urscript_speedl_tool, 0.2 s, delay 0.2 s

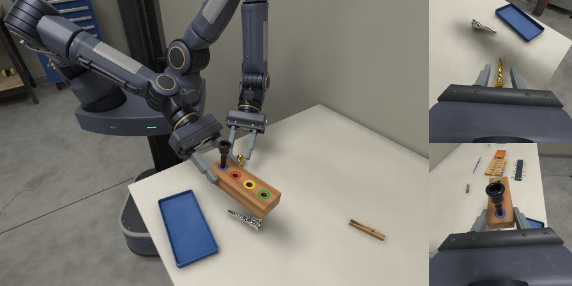R -1 392 407, 59 51 -62, -71 -4 -70, 56. L 46 491 573, -27 63 -73, -94 -1 35, 44. Camera 544, -3 62 79, 100 5 0

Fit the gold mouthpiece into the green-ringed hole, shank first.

speedl(in_tool([0.000, 0.000, 0.000, 0.00, 0.00, 0.00]), a=5) # right
rq_move(151) # right
speedl(in_tool([-0.023, -0.001, 0.042, 0.00, -0.04, 0.01]), a=5) # left
rq_move(246) # left
